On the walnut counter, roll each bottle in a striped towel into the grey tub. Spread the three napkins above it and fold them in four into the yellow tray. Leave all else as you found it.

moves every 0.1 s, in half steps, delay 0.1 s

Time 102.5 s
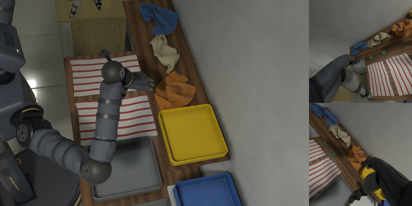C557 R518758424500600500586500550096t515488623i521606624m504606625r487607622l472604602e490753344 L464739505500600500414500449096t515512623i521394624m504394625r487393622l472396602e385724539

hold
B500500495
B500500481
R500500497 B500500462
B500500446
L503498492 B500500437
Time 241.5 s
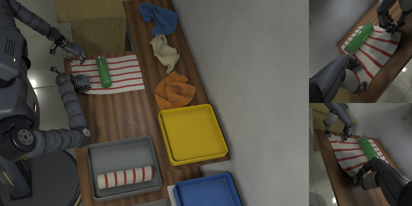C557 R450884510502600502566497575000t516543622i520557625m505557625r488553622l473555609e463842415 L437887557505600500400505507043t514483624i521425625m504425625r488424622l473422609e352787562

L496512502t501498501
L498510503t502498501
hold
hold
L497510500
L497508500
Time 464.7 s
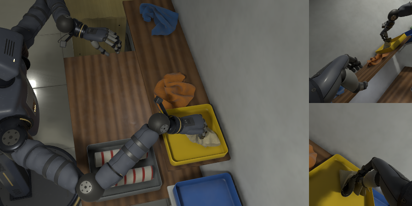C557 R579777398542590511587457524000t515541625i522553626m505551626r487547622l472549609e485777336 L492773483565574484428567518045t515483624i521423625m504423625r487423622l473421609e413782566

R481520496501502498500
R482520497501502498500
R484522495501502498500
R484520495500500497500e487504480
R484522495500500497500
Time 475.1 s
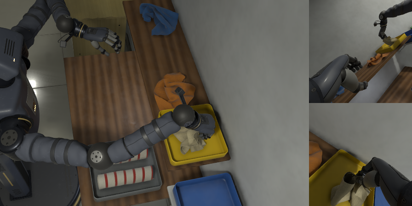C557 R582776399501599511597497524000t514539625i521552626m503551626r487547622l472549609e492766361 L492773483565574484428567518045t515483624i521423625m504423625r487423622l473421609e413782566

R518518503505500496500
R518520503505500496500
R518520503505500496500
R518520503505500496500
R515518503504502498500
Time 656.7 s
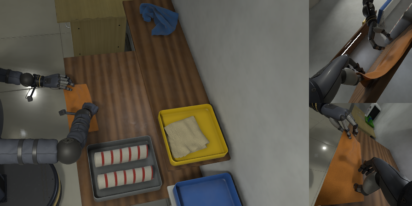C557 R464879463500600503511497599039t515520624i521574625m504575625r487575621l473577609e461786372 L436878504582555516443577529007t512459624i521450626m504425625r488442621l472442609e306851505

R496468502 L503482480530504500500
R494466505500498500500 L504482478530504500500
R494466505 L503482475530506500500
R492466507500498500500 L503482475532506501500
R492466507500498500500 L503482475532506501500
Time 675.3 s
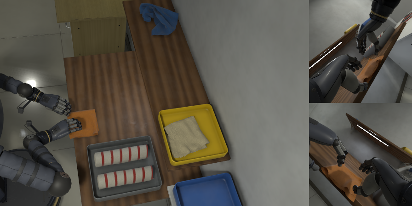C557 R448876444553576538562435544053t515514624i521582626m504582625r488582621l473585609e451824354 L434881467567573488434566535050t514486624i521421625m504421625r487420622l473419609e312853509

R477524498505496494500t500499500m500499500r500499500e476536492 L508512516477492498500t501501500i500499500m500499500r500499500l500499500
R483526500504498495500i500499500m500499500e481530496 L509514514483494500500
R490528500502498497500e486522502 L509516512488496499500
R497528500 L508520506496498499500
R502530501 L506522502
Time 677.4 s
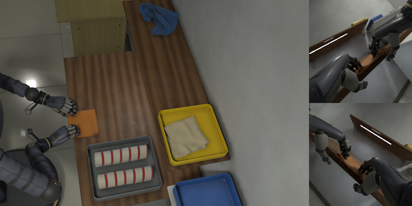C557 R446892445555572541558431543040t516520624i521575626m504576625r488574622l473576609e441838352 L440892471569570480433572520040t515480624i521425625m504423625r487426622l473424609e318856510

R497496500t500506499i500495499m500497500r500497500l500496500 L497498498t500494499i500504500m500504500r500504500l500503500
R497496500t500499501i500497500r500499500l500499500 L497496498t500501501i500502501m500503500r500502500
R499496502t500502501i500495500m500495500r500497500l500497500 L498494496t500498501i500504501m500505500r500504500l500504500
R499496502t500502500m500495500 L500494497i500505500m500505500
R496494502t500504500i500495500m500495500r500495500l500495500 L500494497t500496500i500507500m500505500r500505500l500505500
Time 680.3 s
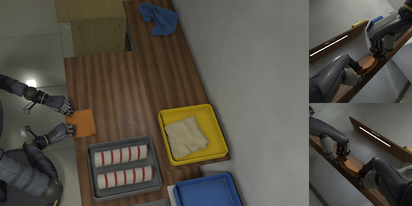C557 R445887446556572542558431543000t515540623i519555626m503554625r487548622l473550609e442837352 L439887469569570480433572520000t515460624i521445626m504444625r487451622l473449609e316855508

R503496500t503523490i500483493 L502496501499498502500
R503492500499500502500 L504492501
R504488501 L504488501500500503500r500501500l500501500
R509484502498500503500 L506484502502500504500t503476489m500507497
R510478503498500503500 L508478503501500506500
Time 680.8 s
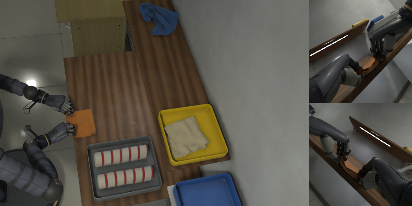C557 R446885447554573541559432544000t515540623i519555626m503554625r487548622l473550609e443835352 L440885469568571480432570519000t515460624i520445626m504444625r487452622l473449610e316856508

R510472503496500505500 L513472502501500506500
R513470502496500505500 L516468505501500506500i500516493
R519466504495500506500e520470497 L519464504500500507500
R521464505495500506500e521466498 L521462505498500509500
R524460505495500506500e521464495 L524460505498500509500
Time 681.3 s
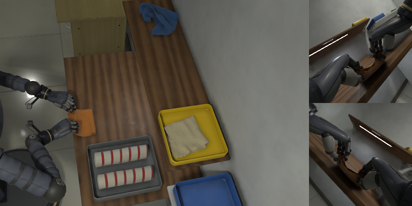C557 R450877448551577538562437546000t515541623i519555626m503554625r487548622l473550609e447829351 L444877470563575480427566519000t516460624i523446626m504444625r487452622l473450609e321857509

R526458505495500506500e519464494 L526458505500500510500
R528456506495500506500 L528456506500500510500
R528454506492500507500 L528454506498500509500
R529452501492500507500 L529452504498502509500
R528448499495500506500e517452490 L530450500497502510500
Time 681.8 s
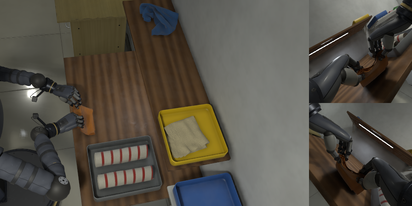C557 R457865449546582534566443550000t515541623i519555626m503554625r487548622l473550609e452819349 L451865472556580479422560519000t516460624i523446626m504444625r487452622l473450609e332860512

R530446497495500506500e517448487 L530446497496500509500
R530442493495500506500e515446483 L532440494497500508500
R533436489496500505500e511444476 L533434489497500508500
R533432485496500505500e507438473 L532432487497500508500
R535430479 L534430481495502506500
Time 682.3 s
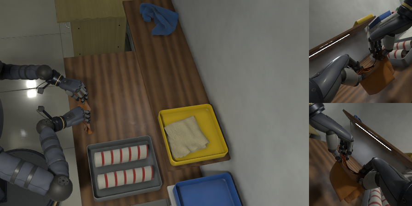C557 R465849447541586531569449552000t515541623i519555626m503554625r487548622l473550609e455804344 L460849469550583476417554517000t516460624i523446626m504444625r487452622l473450609e352862512

R535428473498502503500 L535428476495502506500
R535426469 L537426470e602494476
R537424463 L536424465498500503500
R539424457e478436446 L538422459
R537422453500502500500 L539420454497502500500
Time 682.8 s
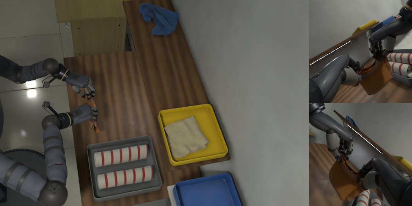C557 R475830438540587530570450551000t515541623i519555626m503554625r487548622l473550609e452789331 L469830461546585473416551516000t516460624i523446626m504444625r487452622l473450609e379859506

R538422451 L539420454496502499500e599452494
R538420451500502500500 L539422454e597438514
R540420450501502498500 L539422454497500498500e593428516
R540422450501504498500 L540420452e588420515
R540420450 L540420452496502499500e582406521
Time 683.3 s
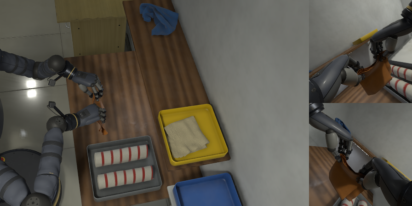C557 R485809425541586529571450549000t515541623i519555626m503554625r487548622l473550609e442777317 L480809448546583470416552516000t516460624i523446626m504444625r487452622l473450609e405843507

R540420450500502497500 L540420452e575398520
R540422450500502497500 L539422454496502499500e566400511
R540422450501502498500 L540422452e559396504
R541422448 L541424451496500499500e551388505
R542424446501504498500 L541424451496500499500e543382502
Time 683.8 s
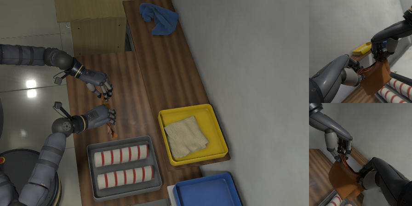C557 R496788411543586529571448548000t515541623i519555626m503554625r487548622l473550609e433771309 L491788434546582467416553515000t516460624i523446626m504444625r487452622l473450609e422815509

R540426445 L542426449496502499500e536394489
R540428445501504498500 L542426449494502498500e532418464
R542426444503504500500 L544426448494502498500
R543428442 L545428446494502498500
R544430440503502500500 L544428443
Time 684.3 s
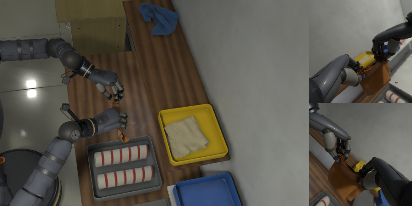C557 R507768397544585530572447545000t515541623i519555626m503554625r487548622l473550609e429768307 L502768420546581463417554514000t516460624i523446626m504444625r487452622l473450609e431793499

R544430443502504497500e497496498 L543430445496502499500e511418448
R539434447501504498500e502484507 L541432451494502498500e503404462
R533438455e503480510 L538438459e495408466
R527448463501502498500 L529448467496500499500e493426462
R523460469 L523458475496500499500e492444467
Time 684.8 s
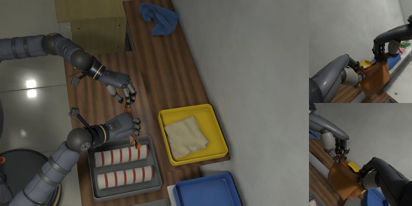C557 R516753384545584530573446543000t515541623i519555626m503554625r487548622l473550609e429765308 L511753408546580461417554514000t516460624i523446626m504444625r487452622l473450609e432774489

R517474477501502498500 L519474481e493462480
R511484488 L514484491e494474488
R505492496 Le497490498
L502498504
hold
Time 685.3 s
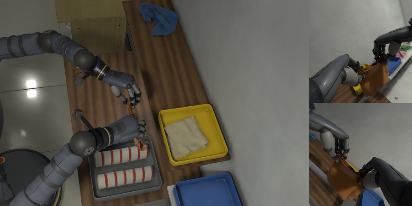C557 R520747380545584531573445542000t515541623i519555626m503554625r487548622l473550609e430763309 L515747404546579460417555513000t516460624i523446626m504444625r487452622l473450609e430764483

L500500503498500499500
hold
hold
hold
hold
B501500500
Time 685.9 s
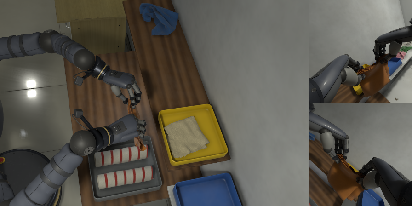C557 R520747380546584531573445542000t515541623i519555626m503554625r487548622l473550609e430763309 L515748404546579459418555513000t516460624i523446626m504444625r487452622l473450609e430764483

B507500500
B518500500
B532500500
B543500500
B552500501
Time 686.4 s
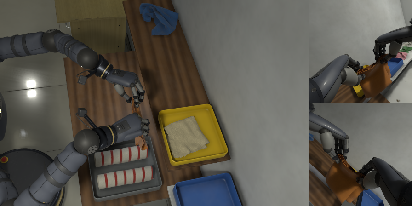C557 R527746382546583531572445541000t515541623i519555626m503554625r487548622l473550609e442763312 L522747406547578459418556513000t516460624i523446626m504444625r487452622l473450609e442764486

B558500501
B561500501
B560500500
B557500500
B550500500
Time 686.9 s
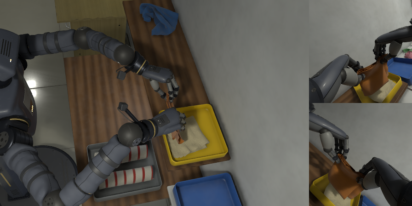C557 R559748391545584531573445542000t515541623i519555626m503554625r487548622l473550609e472763320 L554748414546579459417555513000t516460624i523446626m504444625r487452622l473450609e472764494

B540500500
B527500500
B514500500
hold
hold
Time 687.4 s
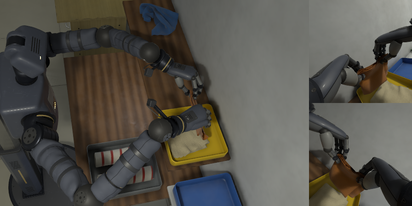C557 R575748395545584531573446542000t515541623i519555626m503554625r487548622l473550609e485763323 L571748418546579459417555513000t516460624i523446626m504444625r487452622l473450609e485764497

hold
hold
hold
L504502501
hold
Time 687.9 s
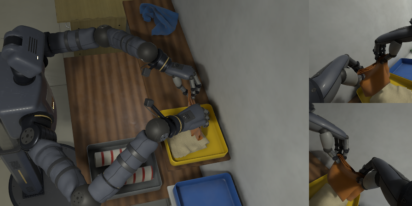C557 R574748395545584531573445542000t515541623i519555626m503554625r487548622l473550609e484763323 L569748418546579459417555513000t516460624i523446626m504444625r487452622l473450609e484764497

hold
hold
hold
R502500501
hold
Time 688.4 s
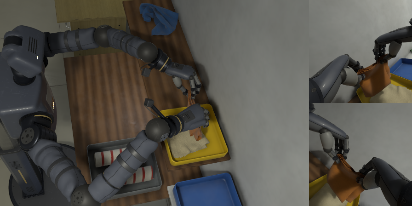C557 R574747394546584531573445542000t515541623i519555626m503554625r487548622l473550609e484763323 L569747418546579459418555513000t516460624i523446626m504444625r487452622l473450609e484764497

hold
hold
hold
hold
hold
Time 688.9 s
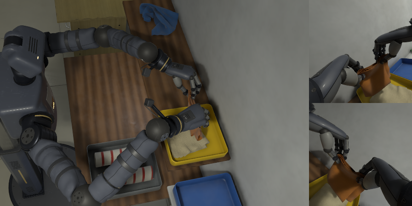C557 R573747395546584531573445542000t515541623i519555626m503554625r487548622l473550609e484763323 L569747418546579459418555513000t516460624i523446626m504444625r487452622l473450609e484764497

hold
hold
hold
hold
hold
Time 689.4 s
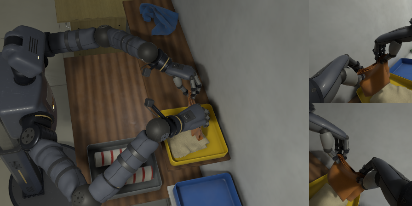C557 R574747395546584531573445542000t515541623i519555626m503554625r487548622l473550609e484763323 L569747418546579459418555513000t516460624i523446626m504444625r487452622l473450609e484764497

hold
hold
R500500500
R503502500 L503502500
R510504500 L510504500e497492500
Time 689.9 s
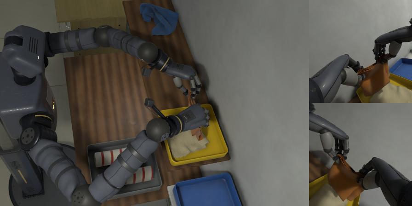C557 R574747395546584531573445542000t515541623i519555626m503554625r487548622l473550609e485763323 L569747418546579459418555513000t516460624i523446626m504444625r487452622l473450609e484764497

R520508500 L518508499e495486496
R528512499 L526512499e496484492
R534518498 L534516498e496488485
R540518497 L538516499e497488478
R541520498 L540520497e497492473
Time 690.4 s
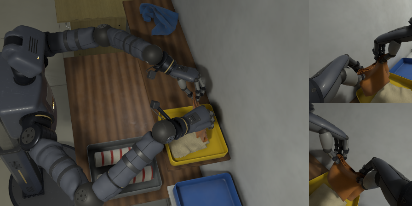C557 R579750394545584531573445542000t515541623i519555626m503554625r487548622l473550609e487763325 L574750417546579459417555513000t516460624i523446626m504444625r487452622l473450609e484761495

R540520497500502500500 L538520496e497492468
R536520499 L534520498500502500500e497494470
R530522500 L527520500e499498474
R523524502500500500500 L522522501e499500484
R516526502 L516526502e500502493
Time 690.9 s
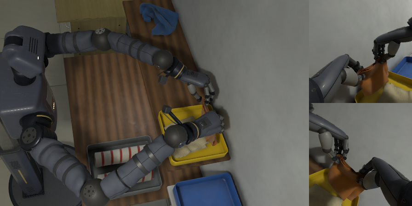C557 R590756394545584530573445541000t515541623i519555626m503554625r487548622l473550609e491765329 L584756416545579459417555514000t516460624i523446626m504444625r487452622l473450609e483760486

R508526503 L510526503e502504501
R502524501 L502524501e503502510
R494524501499500502500 L494522501
R488522499 L488520499502500501500
R482520497499500502500 L484520498
